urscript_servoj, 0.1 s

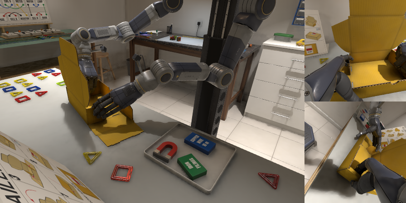R joints 45 58 -69 60 80 -73 -81, 576 -258 834, 16 -14 -98, 16 98 -11, 3, tips 14 35 123, 22 53 125, 5 53 124, -10 43 57, -21 40 57. L joints -24 26 7 72 17 -45 22, 597 -60 841, 10 -60 -79, -99 -1 -11, 96, tips 16 25 116, 25 -121 115, 1 -123 115, -13 -115 117, -28 -112 97. Torso joints 582. Base. Camera 961 498 1209, -65 -60 -47, -69 72 3
servoj([0.7920, 1.0180, -1.1983, 1.0411, 1.3971, -1.2741, -1.4058]) # right
rq_move(246) # right
set_thumb([0.014, 0.035, 0.123]) # right
set_index([0.022, 0.053, 0.125]) # right
set_middle([0.005, 0.053, 0.124]) # right
set_ring([-0.010, 0.043, 0.057]) # right
set_little([-0.021, 0.040, 0.057]) # right
servoj([-0.4271, 0.4566, 0.1296, 1.2529, 0.2959, -0.7940, 0.3804]) # left
rq_move(0) # left
set_thumb([0.016, 0.025, 0.116]) # left
set_index([0.025, -0.121, 0.115]) # left
set_middle([0.001, -0.123, 0.115]) # left
set_ring([-0.013, -0.115, 0.117]) # left
set_little([-0.028, -0.112, 0.097]) # left
set_torso([0.582])
set_base([0.000, 0.000, 0.0000])

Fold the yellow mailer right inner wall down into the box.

servoj([0.7838, 1.0032, -1.1997, 0.9963, 1.3965, -1.2634, -1.4375]) # right
rq_move(255) # right
set_thumb([0.019, 0.067, 0.108]) # right
set_index([0.020, 0.036, 0.117]) # right
set_middle([0.005, 0.038, 0.116]) # right
set_ring([-0.010, 0.043, 0.056]) # right
set_little([-0.021, 0.040, 0.055]) # right
servoj([-0.4250, 0.4668, 0.1298, 1.2307, 0.3050, -0.7997, 0.3760]) # left
set_thumb([0.015, 0.025, 0.116]) # left
set_index([0.021, -0.119, 0.115]) # left
set_middle([0.004, -0.121, 0.116]) # left
set_base([0.000, 0.000, -0.0004])
